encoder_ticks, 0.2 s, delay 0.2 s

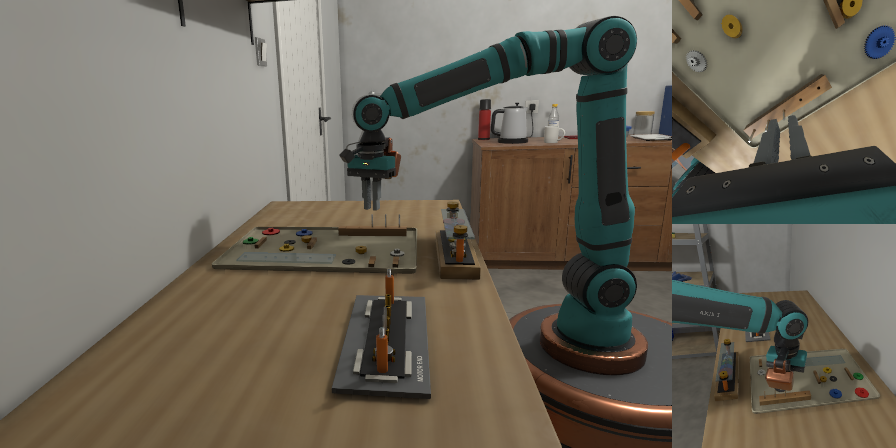R joints 5 1 106 0 72 124, 658 -55 883, 0 0 -100, 78 -63 0, 14. Camera 871 1058 1160, -10 -96 -27, -99 12 -5
2108,2064,3258,2050,2865,3456,14

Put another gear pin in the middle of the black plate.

2108,2071,3282,2050,2834,3456,14
